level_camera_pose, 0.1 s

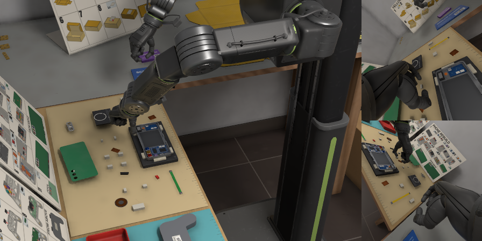R -121 956 1554, 0 100 0, -78 0 -63, 7, tips 15 25 91, 15 54 91, 6 36 62, -8 34 55, -18 33 50. L -158 1037 1302, 0 100 1, 59 0 -81, 16, tips 14 -19 91, 14 -59 92, 5 -36 62, -8 -34 55, -18 -32 50. Base. Camera 1084, 0 61 79, 100 0 0
R470739638500600500422500437007t500500500i500500500m500500500r500500500l500500500 L460759575500600501559500419016t500500500i500500500m500500500r500500500l500500500 B500500500

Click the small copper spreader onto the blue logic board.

Rl500500499 L458759572500600500569500428016i499500500m500501499l500500499
